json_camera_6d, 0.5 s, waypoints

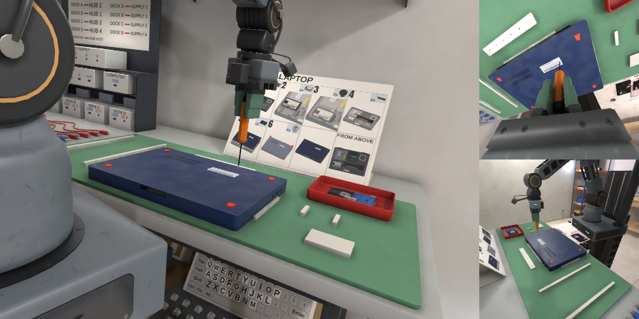R 16 -100 667, -12 95 28, 71 27 -65, 18. Base. Camera 257, 12 -96 -27
{"arm": {"position": [0.016, -0.100, 0.667], "rotation": [0.695, -0.119, 0.710, 0.710, 0.275, -0.649], "gripper": 0.018}, "base": [0.000, 0.000, 0.000]}

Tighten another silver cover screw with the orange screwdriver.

{"arm": {"position": [0.016, -0.065, 0.530], "rotation": [0.799, -0.078, 0.596, 0.590, 0.289, -0.754], "gripper": 0.009}, "base": [0.000, 0.000, 0.000]}
